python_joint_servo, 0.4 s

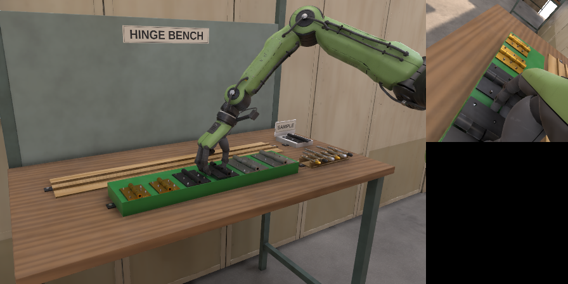R joints -49 135 92 14 117, 539 -378 57, -9 -3 -100, 93 37 -10, 41, tips 15 19 124, 24 75 125, 6 75 125, -10 43 56. Torso joints 652. Base. Camera 711 559 431, -16 -94 -29, -99 17 2
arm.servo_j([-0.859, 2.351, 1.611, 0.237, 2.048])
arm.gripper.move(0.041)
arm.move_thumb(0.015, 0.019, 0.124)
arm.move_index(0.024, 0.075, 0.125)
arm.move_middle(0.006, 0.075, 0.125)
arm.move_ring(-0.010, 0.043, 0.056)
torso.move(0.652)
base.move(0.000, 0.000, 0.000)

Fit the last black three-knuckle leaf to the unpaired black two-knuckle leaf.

arm.servo_j([-0.860, 2.353, 1.611, 0.236, 2.050])
arm.gripper.move(0.049)
arm.move_thumb(0.015, 0.015, 0.124)
arm.move_index(0.024, 0.079, 0.125)
arm.move_middle(0.006, 0.080, 0.125)
